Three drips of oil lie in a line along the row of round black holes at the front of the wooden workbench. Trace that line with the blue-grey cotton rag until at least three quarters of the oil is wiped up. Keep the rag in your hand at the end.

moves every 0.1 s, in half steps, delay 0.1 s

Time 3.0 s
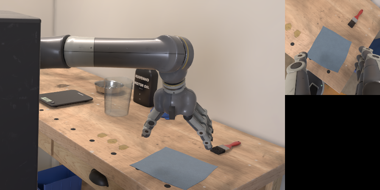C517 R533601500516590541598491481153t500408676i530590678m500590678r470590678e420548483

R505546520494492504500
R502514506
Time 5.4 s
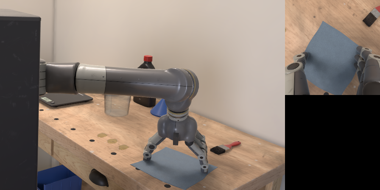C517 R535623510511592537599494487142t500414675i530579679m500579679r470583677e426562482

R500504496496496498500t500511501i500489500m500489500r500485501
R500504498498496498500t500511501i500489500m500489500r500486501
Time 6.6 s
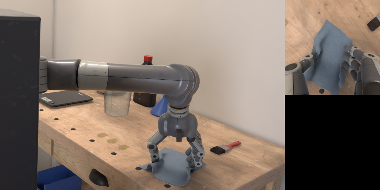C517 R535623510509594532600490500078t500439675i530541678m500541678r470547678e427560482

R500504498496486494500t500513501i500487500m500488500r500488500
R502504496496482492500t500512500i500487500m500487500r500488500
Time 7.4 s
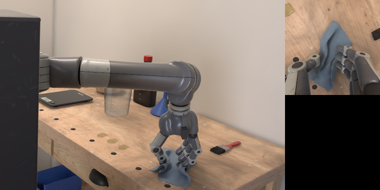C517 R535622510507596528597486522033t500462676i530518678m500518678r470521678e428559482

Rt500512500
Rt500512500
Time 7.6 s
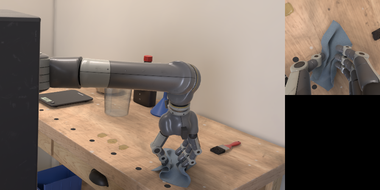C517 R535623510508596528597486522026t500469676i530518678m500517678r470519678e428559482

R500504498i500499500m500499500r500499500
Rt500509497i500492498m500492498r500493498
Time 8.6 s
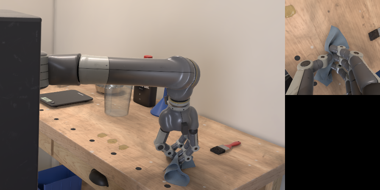C517 R534617509510595529595483524000t500487672i530501674m500509678r470503674e425557482

R446454492503482482500t500502500i500501501m500492497
R436458493503478480500t500506499i500498500m500490497r500498500
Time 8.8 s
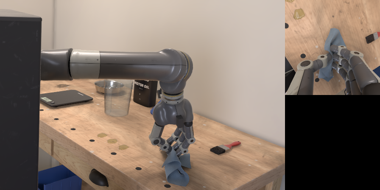C517 R530613509513594531593478529000t500487672i530502675m500509678r470504676e422555483

R440464495503480482500t500509497i500496499m500488496r500495498
R454474494501484486500t500512495i500495498m500487495r500494497e464506500
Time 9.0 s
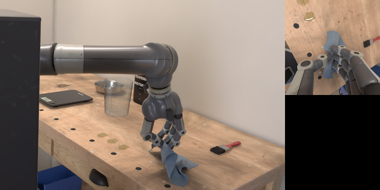C517 R521607508519592534587469537000t500487673i530501675m500509679r470503676e407553483

R474486495500490492500t500515493i500494497m500484493r500493497e492510500
R492496498500496498500t500517492i500494498m500482493r500494498e514508503
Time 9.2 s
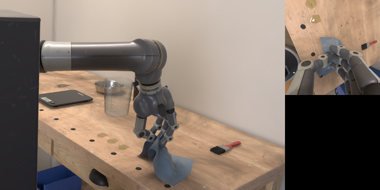C517 R518605508521591535585465541000t500488673i530498674m500509679r470499674e403553482

Re526508503
Rt500511495i500500501m500485494r500500501
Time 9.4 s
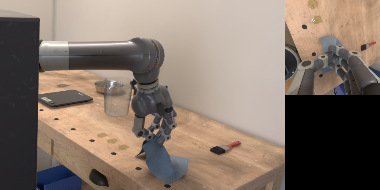C517 R518605508520591535584465541000t500489673i530494673m500510679r470496673e403553482

R498500496t500506498i500503502m500486495r500504502
Rt500504499i500504503m500487496r500504503
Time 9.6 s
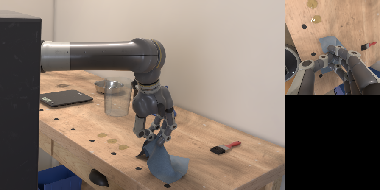C517 R518605508520591535585466541000t500489673i530495674m500510680r470497674e403553482

Ri500503502
Rt500506498i500501501m500487495r500501501
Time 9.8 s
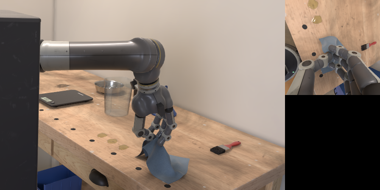C517 R518605508520591535585466541000t500488674i530497675m500510680r470499675e403553482

Rm500486495r500499500
Rt500507497i500499500
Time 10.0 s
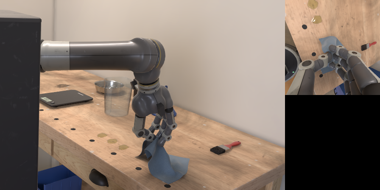C517 R518605508520591535585466541000t500488674i530497675m500509680r470499676e403553482

hold
hold
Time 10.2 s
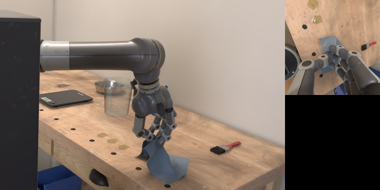C517 R518605508520591535585466541000t500487674i530497675m500509681r470499675e403553482

hold
hold
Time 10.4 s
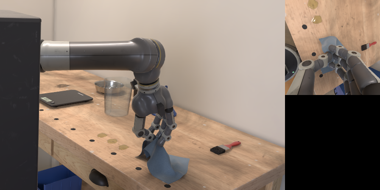C517 R518605508520591535585466541000t500487674i530497675m500509681r470498675e403553482

hold
R483516515
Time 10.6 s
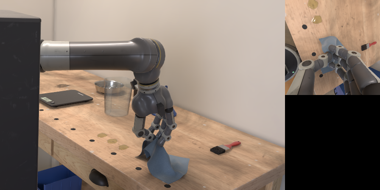C517 R518605508520591535585466541000t500487674i530497675m500509681r470498675e403553482

R465532534
R456540544500502498500e482560495
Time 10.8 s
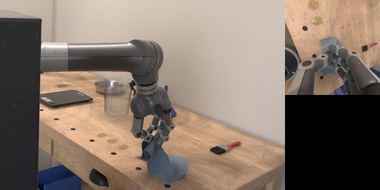C517 R515609512520591535585466541000t500487674i530497675m500509681r470498675e400556482

R454542546e482566493
R452546544500502500500
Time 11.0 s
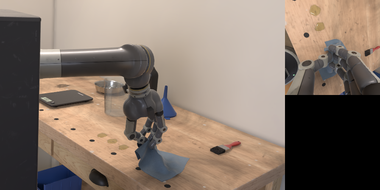C517 R510613517521591535585465540000t500487674i530497675m500509681r470498675e395562481

R452544544500502500500
R456536542
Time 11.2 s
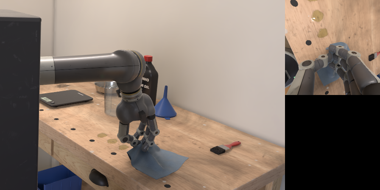C517 R505618522521592534585466540000t500487674i530497675m500509681r470498675e390566479

R460528540500498500500e498534494
R465520534502496500500e508526498
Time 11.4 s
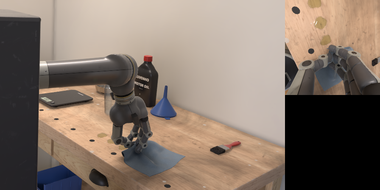C517 R500621527521592534585466540000t500487674i530497675m500509681r470498675e387570478

R471514529502496500500e510518500
R473506525502496502500e512510501
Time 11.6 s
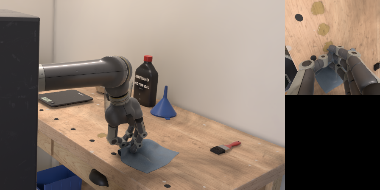C517 R497623530520591535584465541000t500487674i530497675m500509681r470498675e386571477

R477502521
R481502519502498500500
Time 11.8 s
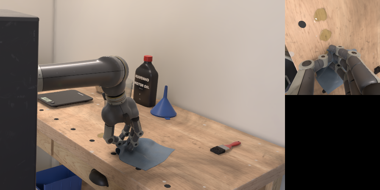C517 R495623533520591535584466542000t500487674i530497675m500509681r470498675e385572477

R481500519502496500500
R479500521
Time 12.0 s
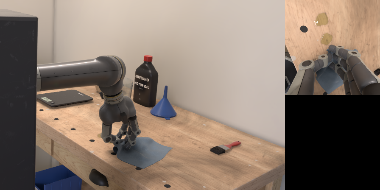C517 R492623536519591536584465543000t500487674i530497675m500509681r470498675e384572476

R479500521500498502500
R479500519500496502500e514506503
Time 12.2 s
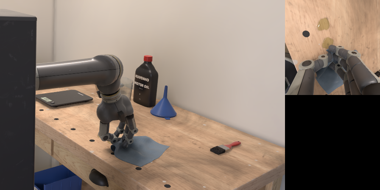C517 R490623538519591536583466543000t500487674i530497675m500509681r470498675e383571476

R481500519502496502500
R481500519
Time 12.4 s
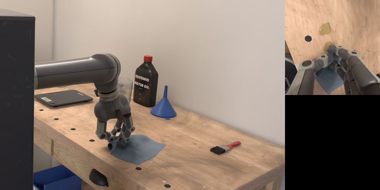C517 R488623540518591536583466545000t500487674i530497675m500509681r470498675e383572476

R481500521502498502500
R481500521
